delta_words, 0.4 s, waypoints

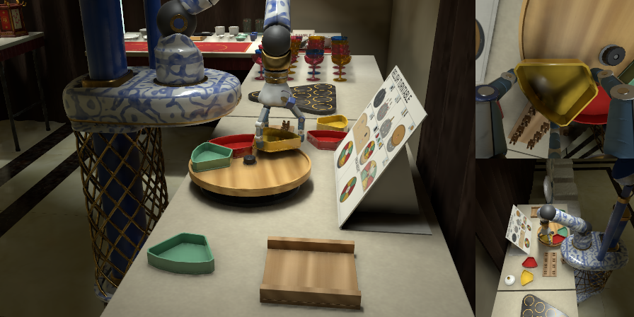R 89 475 1262, -1 100 -1, -99 0 17, 117, tips 0 -67 148, 59 33 147, -56 33 147. Base. Camera 574, -1 39 92, 100 2 0

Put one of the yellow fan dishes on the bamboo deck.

R left 2 down 11 near 3 tipaway 0 close 15t501510501i480487501m518495501 B500500500
